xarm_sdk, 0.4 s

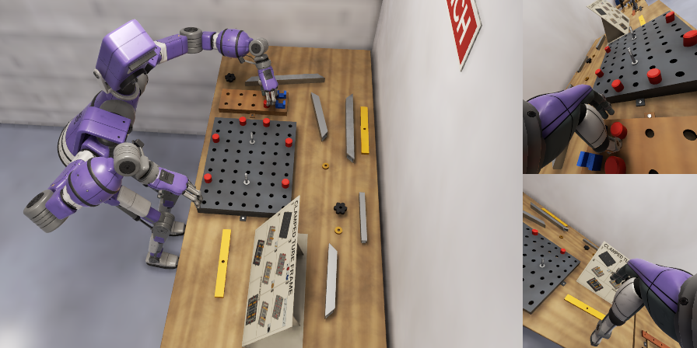R 346 -381 367, 0 0 -100, 100 0 0, 96, tips 15 -12 123, 21 106 124, 4 106 125, -13 107 122. L 542 317 74, -1 1 -100, -50 87 1, 47, tips 15 -16 124, 24 -77 126, 7 -77 126, -10 -41 66. Base. Camera 683 -1081 1529, -7 56 -82, 100 9 -2
right.set_servo_cartesian([346.3, -381.4, 366.8, -179.8, 0.0, 90.1])
right.set_gripper_position(850)
right.move_thumb(14.9, -12.0, 123.1)
right.move_index(21.1, 105.7, 124.2)
right.move_middle(4.0, 106.3, 125.3)
right.move_ring(-12.5, 106.7, 121.6)
left.set_servo_cartesian([541.6, 316.6, 74.2, 179.5, -0.1, -150.3])
left.set_gripper_position(414)
left.move_thumb(14.8, -15.7, 124.4)
left.move_index(23.6, -77.5, 125.8)
left.move_middle(6.5, -77.5, 125.5)
left.move_ring(-9.7, -40.6, 66.1)
base.move(0.0, 0.0, 0.0)

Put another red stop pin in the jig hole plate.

left.set_servo_cartesian([540.9, 316.8, 51.7, 180.2, 0.1, -150.3])
left.set_gripper_position(275)
left.move_thumb(14.8, -22.9, 124.4)
left.move_index(23.6, -67.5, 125.8)
left.move_middle(6.5, -68.5, 125.5)
left.move_ring(-9.7, -40.8, 65.3)
base.move(0.0, -0.1, 0.0)
